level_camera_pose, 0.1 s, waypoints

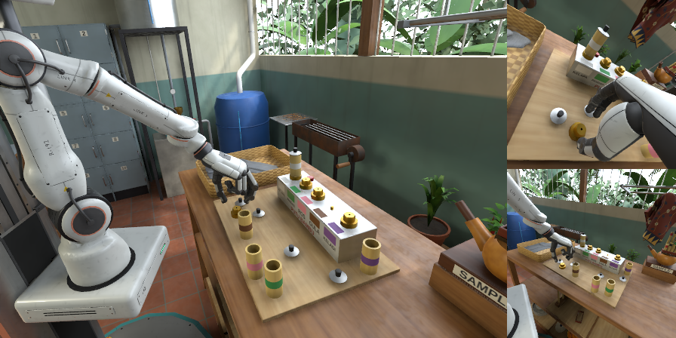R -99 481 825, 1 100 0, 100 -1 -2, 58, tips 21 27 177, 34 106 178, 9 106 178, -14 57 93, -31 55 84. Base. Camera 568, -3 42 91, 100 7 0
R475620456501600500600499498058t500500500i500500500m500500500r500500500l500500500 B500500500

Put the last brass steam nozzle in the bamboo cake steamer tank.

R475628456500600501600500497043t500507500i500492500m500491500
